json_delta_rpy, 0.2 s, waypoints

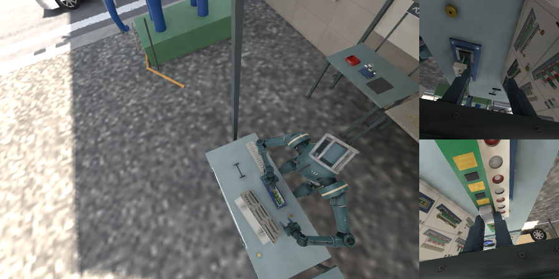R 367 22 140, 0 61 -79, -100 0 0, 17. L 420 280 156, 0 -62 -79, 100 0 -1, 60. Base. Camera 812 148 1743, -7 -45 -89, -92 37 -12

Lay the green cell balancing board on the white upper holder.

{"right": {"position": {"x": -4.9, "y": 5.2, "z": -9.7}, "rotation": {"roll": 0.1, "pitch": 0.0, "yaw": 0.0}, "grip": 0.11}, "left": {"position": {"x": -0.1, "y": -0.5, "z": 0.0}, "rotation": {"roll": 0.1, "pitch": -0.1, "yaw": 0.1}}}
